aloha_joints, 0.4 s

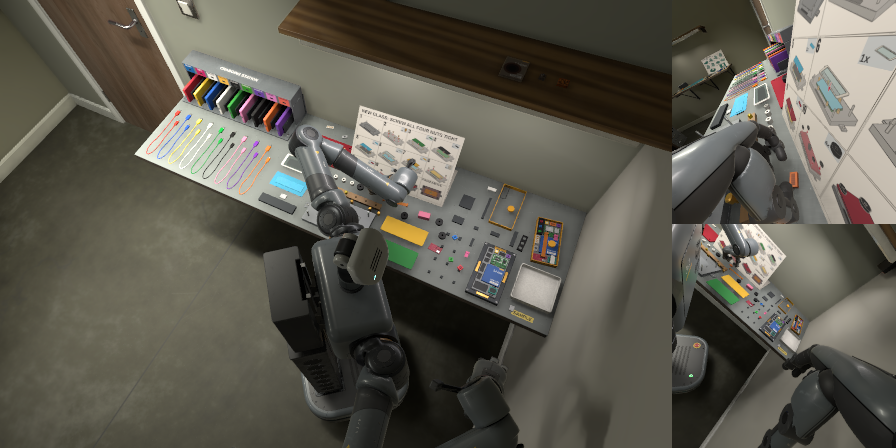R joints 96 141 -62 125 -44 92 144, 276 -317 1179, -4 -24 -97, 65 73 -21, 96, tips 17 -13 122, 29 106 123, 6 107 125, -18 107 121. L joints -59 91 27 141 66 -102 -169, 251 481 826, 13 15 -98, 84 -55 3, 16, tips 17 -24 107, 26 -68 109, 6 -44 75, -13 -40 66. Torso joints 578. Base. Camera 14 -427 2304, 2 48 -88, 98 -20 -8
[-1.029, 1.585, 0.473, 2.468, 1.157, -1.786, -2.957, 0.17, 0.017, -0.024, 0.107, 0.026, -0.068, 0.109, 0.006, -0.044, 0.075, -0.013, -0.040, 0.066, 1.668, 2.466, -1.078, 2.174, -0.775, 1.597, 2.512, 1.00, 0.017, -0.013, 0.122, 0.029, 0.106, 0.123, 0.006, 0.107, 0.125, -0.018, 0.107, 0.121, 0.578, 0.000, 0.000, 0.000]

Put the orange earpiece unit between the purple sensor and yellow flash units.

[-1.028, 1.599, 0.450, 2.462, 1.143, -1.763, -2.943, 0.17, 0.017, -0.024, 0.108, 0.026, -0.069, 0.109, 0.006, -0.044, 0.075, -0.013, -0.040, 0.066, 1.668, 2.466, -1.078, 2.174, -0.775, 1.597, 2.512, 1.00, 0.017, -0.013, 0.122, 0.029, 0.106, 0.124, 0.006, 0.107, 0.125, -0.018, 0.107, 0.121, 0.578, 0.000, 0.000, 0.000]
